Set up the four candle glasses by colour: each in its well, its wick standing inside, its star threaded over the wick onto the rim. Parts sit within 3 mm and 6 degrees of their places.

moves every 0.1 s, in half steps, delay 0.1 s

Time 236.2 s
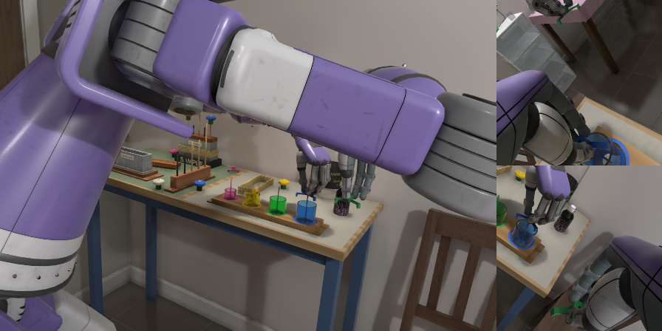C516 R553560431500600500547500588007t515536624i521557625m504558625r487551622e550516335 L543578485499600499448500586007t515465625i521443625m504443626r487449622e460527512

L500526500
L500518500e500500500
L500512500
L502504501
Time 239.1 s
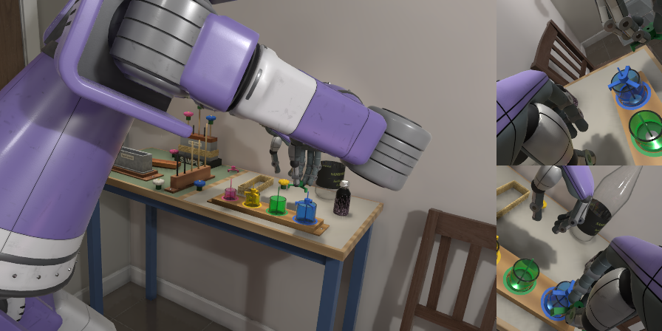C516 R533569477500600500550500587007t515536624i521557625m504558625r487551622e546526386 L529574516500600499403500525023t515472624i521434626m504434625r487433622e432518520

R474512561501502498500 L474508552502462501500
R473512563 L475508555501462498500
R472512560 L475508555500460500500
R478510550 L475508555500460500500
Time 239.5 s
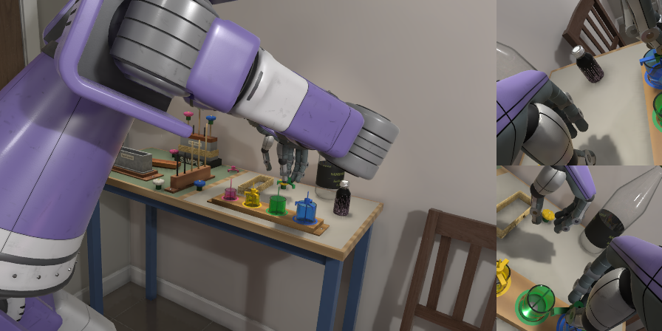C516 R528571488500600500551500586007t515536624i521557625m504558625r487551622e542526396 L524576526500600500400500501023t515472624i521434626m504434625r487433622e427517521

R483506537 L475506555500460500500
R492504518 L473508554500462500500
Re500494504 L476506553500462500500
L475508555502460501500
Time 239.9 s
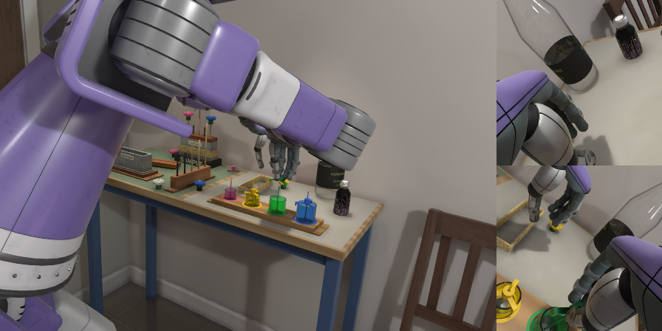C516 R525573496500600500551500586007t515536624i521557625m504558625r487551622e537526403 L519577537500600499404500473023t515472624i521434626m504434625r487433622e423515520

R503498499 L475508555502460501500
L473508554500462500500
L475506555500460500500e497494501
L473508554502460501500
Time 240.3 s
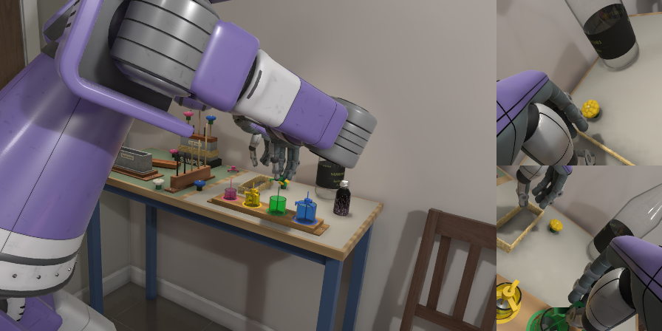C516 R525572496500600500551500586007t515536624i521557625m504558625r487551622e537525403 L514579548500600499415500448023t515472624i521434626m504434625r487433622e421515520

L476508553502462501500
L476508553500462500500
L476506553500462500500
L474508552500460500500
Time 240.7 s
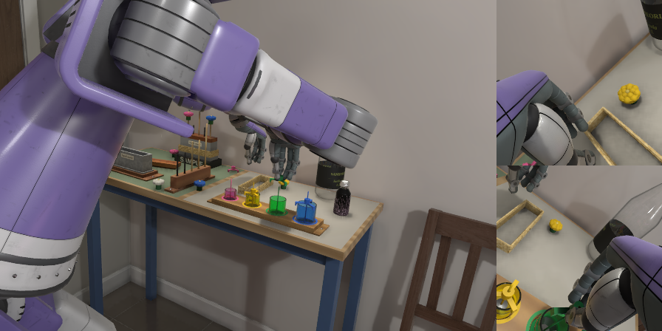C516 R525572496500600500551500586007t515536624i521557625m504558625r487551622e537525403 L509580560500600500433500426023t515472624i521434626m504434625r487433622e422515520

L473508554502460501500
L475508555502462501500
L475506555502462501500
L475506555500460500500
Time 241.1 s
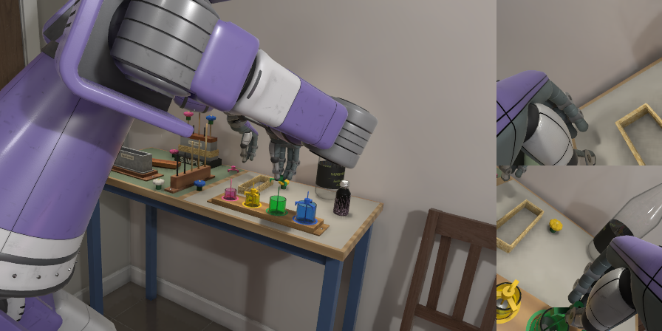C516 R525572496500600500551500586007t515536624i521557625m504558625r487551622e537525403 L504582571500600500456500410023t515472624i521434626m504434625r487433622e425517520

L476508553501460498500
L475508555503462499500
L476508553502462501500
L476506553500462500500
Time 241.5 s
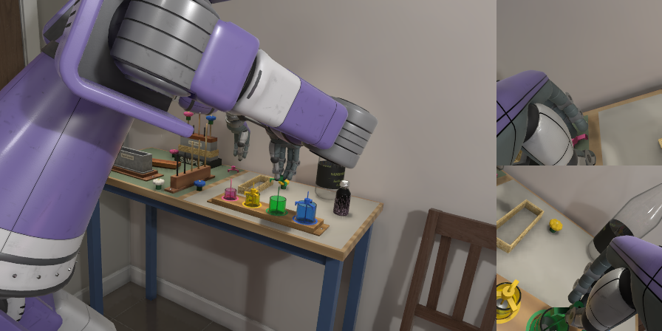C516 R525573496500600500551500586007t515536624i521557625m504558625r487551622e537525403 L498584582500600500483500401023t515472624i521434626m504434625r487433622e430520520

L477506551500462500500
L479506543502468501500
L485504530502478501500
L491502516502488501500
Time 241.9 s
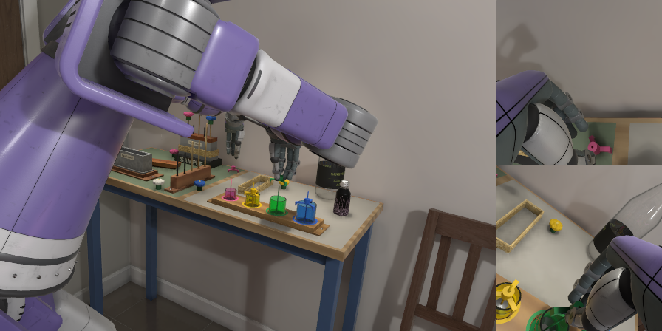C516 R525572496500600500551500586007t515536624i521557625m504558625r487551622e537525403 L494585592500600500509499400023t515472624i521434626m504434625r487433622e439522519

hold
hold
hold
R498514499500504500500e501494503 L502516501500506500500
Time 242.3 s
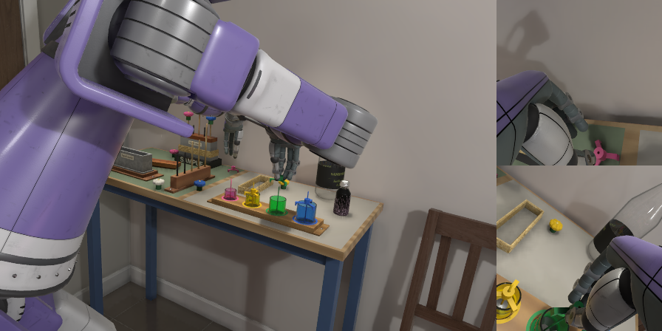C516 R525572496500600500551500586007t515536624i521557625m504558625r487551622e537525403 L493585594500600500514500401023t515472624i521434626m504434625r487433622e442522519

R499526497500506500500e502490504 L503534502500510500500
R498528499 L502544501500508500500
R500524500500502500500 L500542500500504500500
R500526500 L500534500
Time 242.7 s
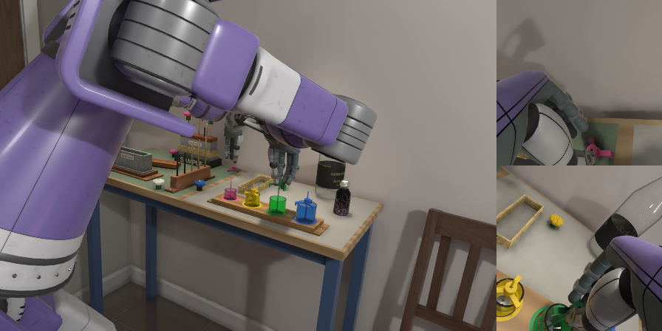C516 R525576496500600500553500585007t515536624i521557625m504558625r487551622e538524403 L493591595500600500510500400023t515472624i521434626m504434625r487433622e443524518

R500528500 L500524500
R500528500 L500514500
R500524500 L500510500
R500520500
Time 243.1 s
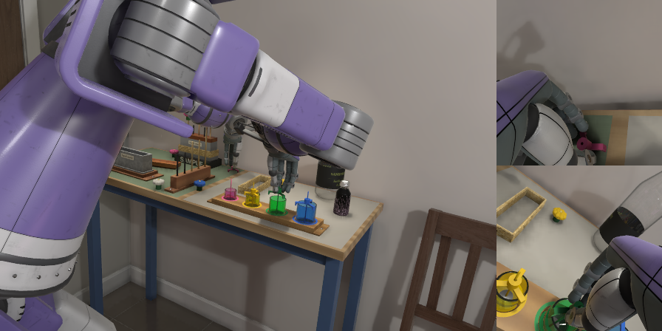C516 R525582496500600500554500584007t515536624i521557625m504558625r487551622e536527403 L493596595500600500509500400023t515472624i521434626m504434625r487433622e446527516

R500512500
R500506500
hold
hold
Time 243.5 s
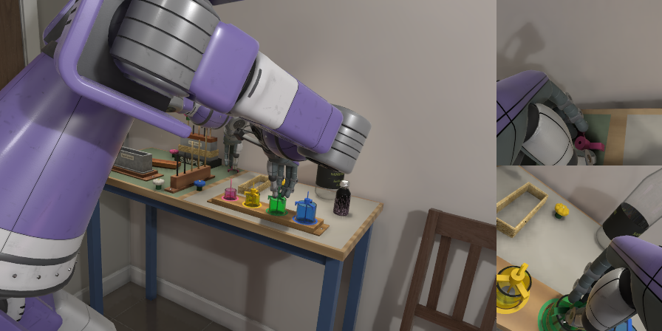C516 R525585496500600500554500584007t515536624i521557625m504558625r487551622e536528403 L493597595500600500509500400023t515472624i521434626m504434625r487433622e446527516

hold
Rt500503500i500498500m500499500 Lt500494500i500506500m500504500r500505500
R500502500t501500500i500499500m500499500 L500502500
Rt500499500i500501500m500501500r500501500 Lt500495500i500506500m500505500r500505500
Rt500499500i500502500m500502500r500502500 Lt500496500i500506500m500505500r500505500
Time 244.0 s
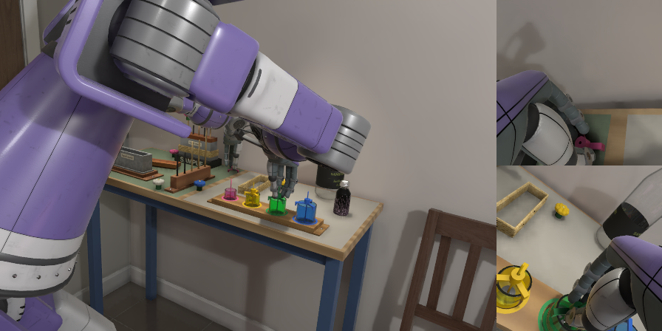C516 R525585496500600500554500584008t515535625i521557626m504559626r487551622e536528403 L493597595500600500509500400015t515468624i521439626m504437625r487437622e446527516

Rt500498500i500503500m500503500r500503500 Lt500496500i500506500m500505500r500505500
R500498500t500497500i500503500m500503500r500504500 L500496500t500496500i500506500m500505500r500506500
R500482500t500494500i500507500m500506500r500508499 L500478500t500498499i500502499m500500499r500507500e488484509
R500462500m500504500r500512500 L501456498t500495498i499503498m500500499
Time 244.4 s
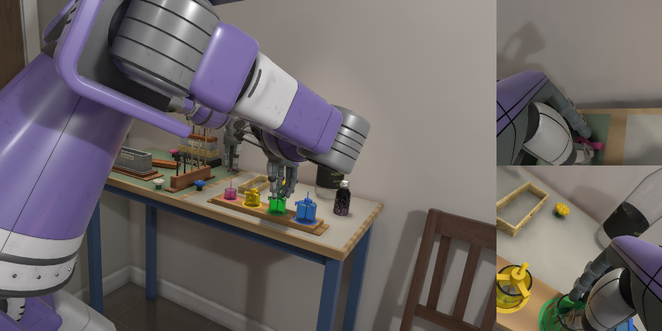C516 R525585496500600500554500584014t515532625i521560626m504562625r487554622e536528403 L493597595500600500509500400008t515466625i521444626m504442626r487443622e446527516

R500446500 L501440487500504500500t500494498
R502440497 L500440468500508500500i500504499m500502500r500502500
R522448478 L501456436500514500500
R546460457500502500500 L503472404498522499500
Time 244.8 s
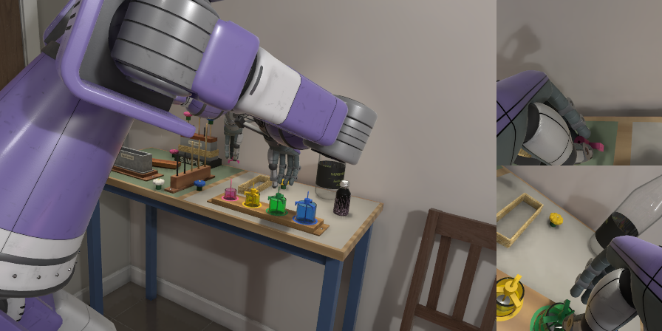C516 R525576496500600500553500585023t515528625i521566626m504566625r487566622e538523403 L493586592500600501507501400007t515465624i521444626m504441625r487449622e438522519

R565474441499504502500 L503484388497526501500
R572478433 L501484383497526501500
R575480430500504500500 L503482384497526501500
R575480430 L503482384498526499500
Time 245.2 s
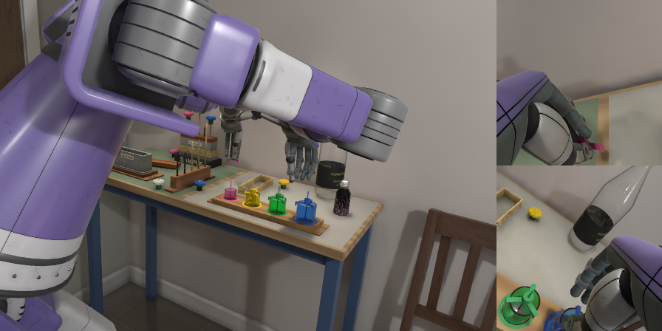C516 R536569485500600500555500583023t515528625i521566626m504566625r487566622e546519392 L493581571500600501490501400007t515465624i522445626m504442625r487450622e421516520

R573482431500504500500e528492424 L504482386498526499500
R575482430 L502484385497526501500
R575482430499504502500 L502484385497526501500
R573480431 L502486385499526502500t502495499m500502499
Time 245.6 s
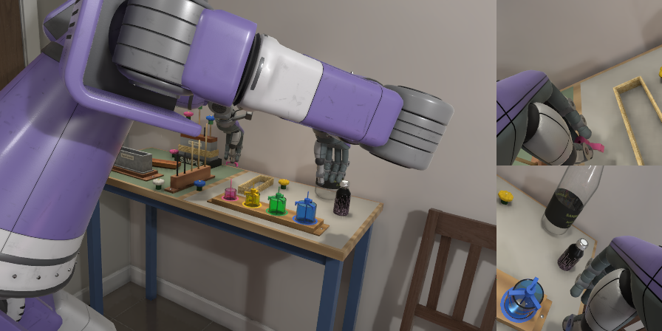C516 R552565470500600501557499582023t515528625i521566626m504566625r487566622e553517375 L493578547500600501472501404007t515465624i522445626m504442625r487450622e413511519

R573480431500504500500 L502492385499526502500
R572482433 L504496389498526499500e500496500
R561486443498504499500 L503502407498522499500
R545488459 L503504432498516499500
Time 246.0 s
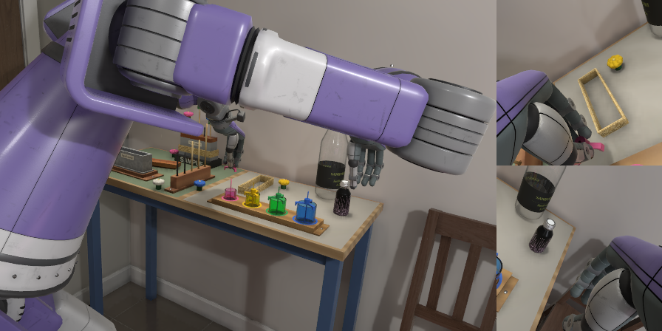C516 R566561456500600501559499581023t515528625i521566626m504566625r487566622e555513360 L494575524500600501455501411007t516465625i522445626m504442625r487450622e411509519

R524494479 L501506463
hold
L500500500499502502500
hold
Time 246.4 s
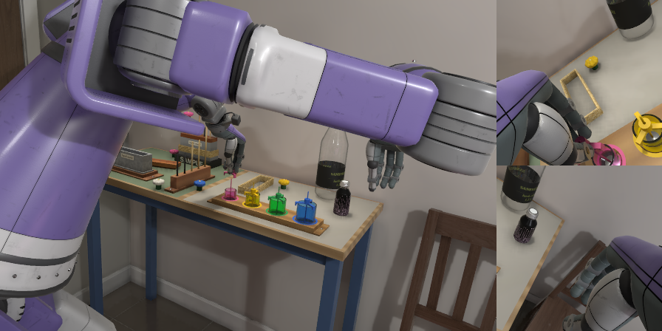C516 R572559450500600500560500580023t515528625i521566626m504566625r487566622e555512355 L494576515500600500449500414007t516465625i522445626m504442625r487450622e411510519

hold
L500512500500496500500
L502524501500494500500
L501530498500494500500
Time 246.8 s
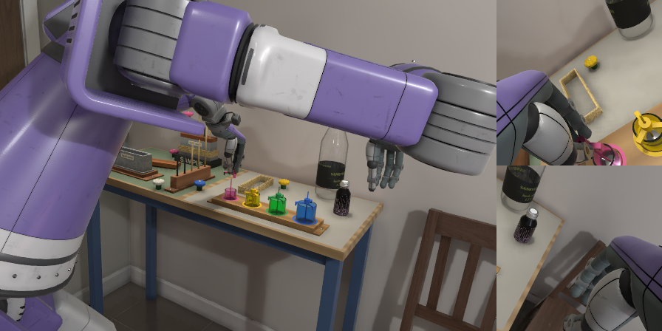C516 R572559450500600500560500580023t515528625i521566626m504566625r487566622e555512355 L494577515500600500449500414007t516465625i522445626m504442625r487450622e412510519

L500526500
L500528500
L500528500
L500528500
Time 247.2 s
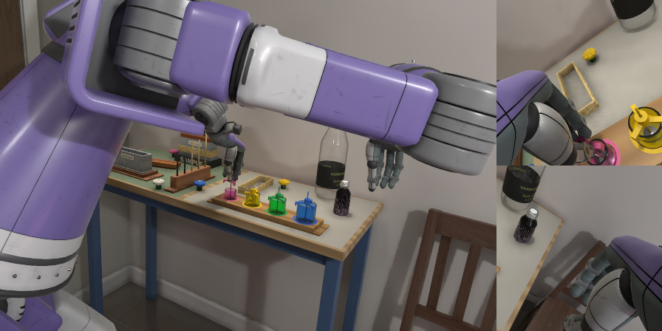C516 R572559450500600500560500580023t515528625i521566626m504566625r487566622e555512355 L494582515500600500451500413007t516465625i522445626m504442625r487450622e413514519

L500524500
L500518500
L500512500
Lt500495499
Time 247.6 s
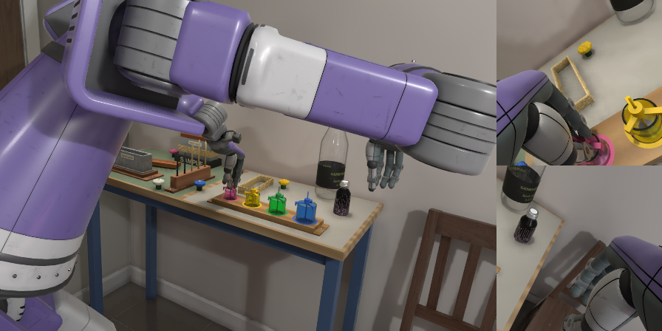C516 R572559450500600500560500580023t515528625i521566626m504566625r487566622e555512355 L494587515500600500451500413007t516465625i522445626m504442625r487450622e414516518

hold
hold
hold
L500502500t500496499i499503499
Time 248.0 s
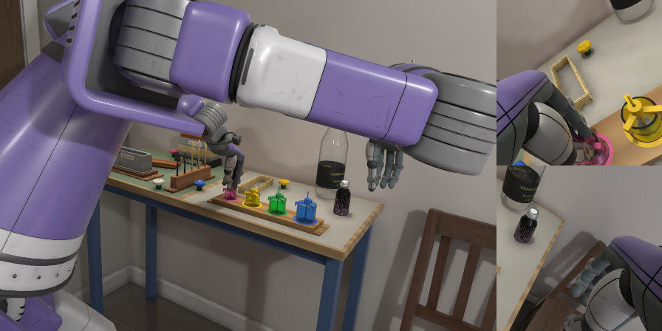C516 R572559450500600500560500580023t515528625i521566626m504566625r487566622e555512355 L494588515500600500451500413007t515465625i522445626m504442625r487450622e414516518

Lt500499500i500501500m500501500
Lt500501500i500499500m500499500r500499500
L500502500t500501500i500499500m500498500r500498500
Lt500502500i500498500m500498500r500497500
L500498500t500503500i500497500m500497500r500497500
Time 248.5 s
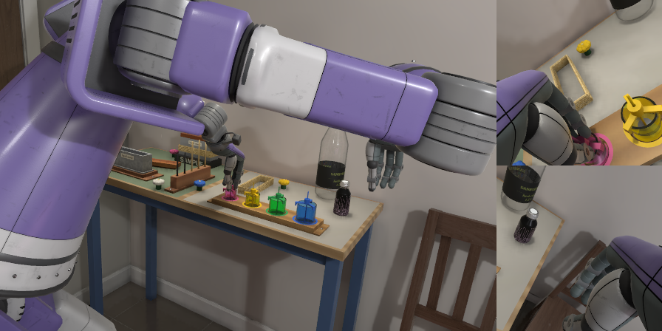C516 R572559450500600500560500580023t515528625i521566626m504566625r487566622e555512355 L494588515500600500451500413010t515467625i521443626m504441625r487448622e414516518

L500482500t500505500i500493500m500494500r500493500
L500462500t500509500i500488500m500490500r500487500
L500440500t500513499i500485499m500486500r501484500
L499426502t500516499i500483499m500485500r501483500
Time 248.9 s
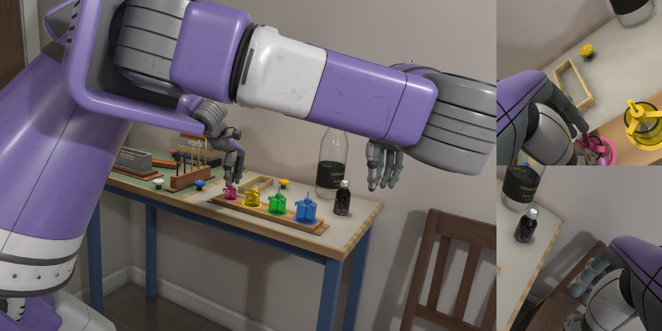C516 R572559450500600500560500580023t515528625i521566626m504566625r487566622e555512355 L494584515500600500451500413027t515474625i521433626m504432625r487437622e413515518

L493430512t500514500i500485500m500485500r500482500
L488442525t500509500m500492500r500486500
L481440537
L476430546
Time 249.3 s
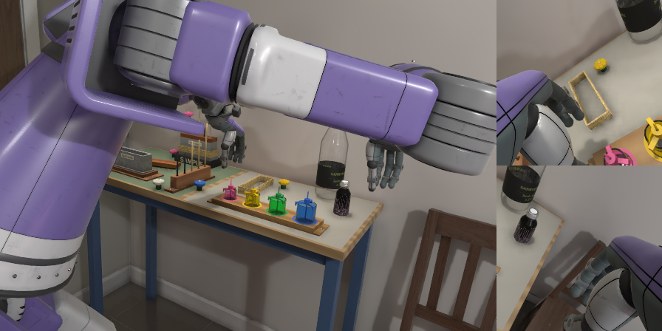C516 R572559450500600500560500580023t515528625i521566626m504566625r487566622e555512355 L492570518500600500451500413058t515490624i521416626m504416625r488417622e410507519

L475426548
L476428546
L480440539
L486456529
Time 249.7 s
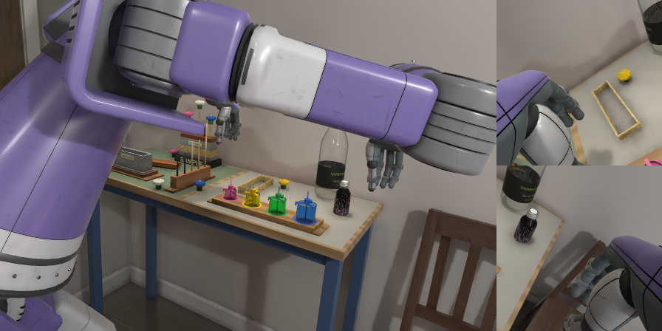C516 R572559450500600500560500580023t515528625i521566626m504566625r487566622e555512355 L487555528500600500451500413059t515490624i521416626m504416625r488415622e401495516

L492478514
hold
hold
hold
L474494505
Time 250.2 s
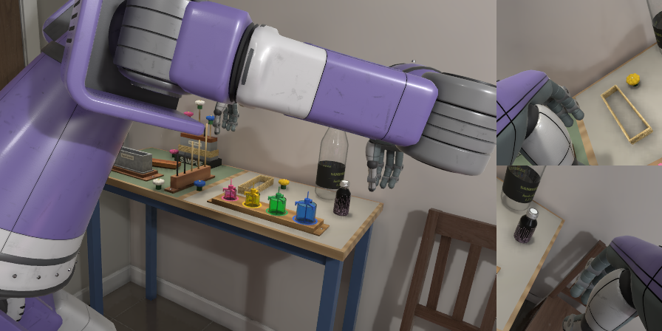C516 R572559450500600500560500580023t515528625i521566626m504566625r487566622e555512355 L486551530500600500451500413059t515490624i521416626m504416625r488415622e398491515

L447488511e450450466
L445486512e454452464
L458490508e466466471
L481496505
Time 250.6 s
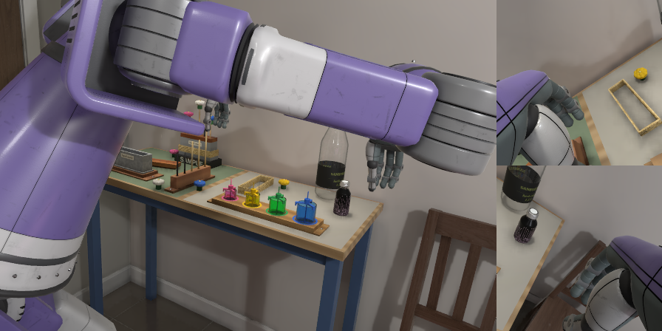C516 R572559450500600500560500580023t515528625i521566626m504566625r487566622e555512355 L478549532500600500451500413059t515490624i521416626m504416625r488415622e392484510

hold
L500500500
hold
hold
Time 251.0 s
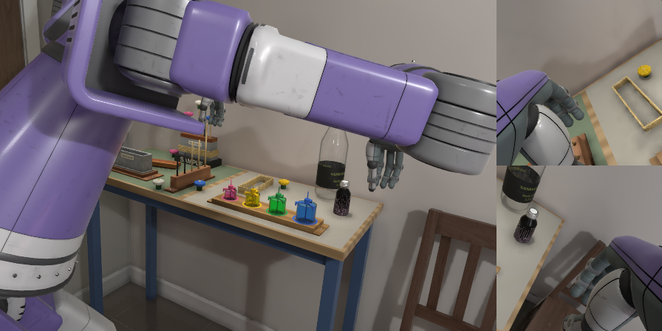C516 R572559450500600500560500580023t515528625i521566626m504566625r487566622e555512355 L475548533500600500451500413059t515490624i521416626m504416625r488415622e389482508

hold
hold
hold
hold
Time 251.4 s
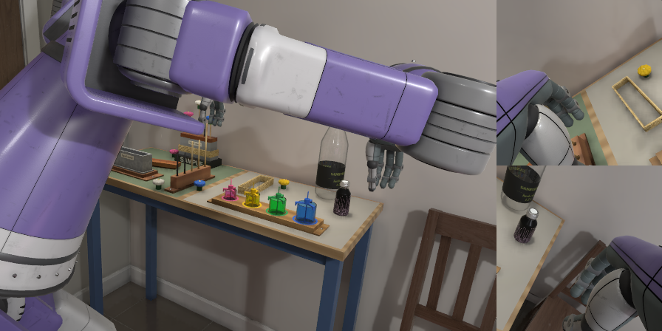C516 R572559450500600500560500580023t515528625i521566626m504566625r487566622e555512355 L475548533500600500451500413059t515490624i521416626m504416625r488415622e389482508

hold
hold
hold
hold
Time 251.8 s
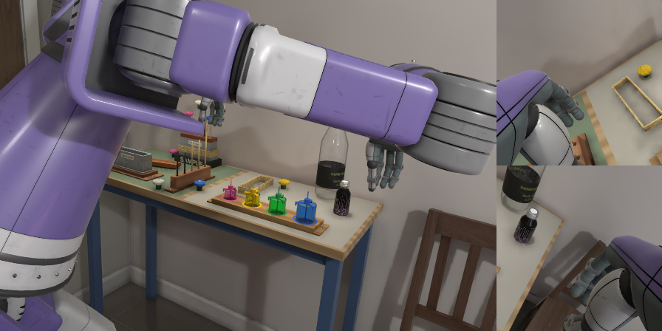C516 R572559450500600500560500580023t515528625i521566626m504566625r487566622e555512355 L475548533500600500451500413059t515490624i521416626m504416625r488415622e389482508

done
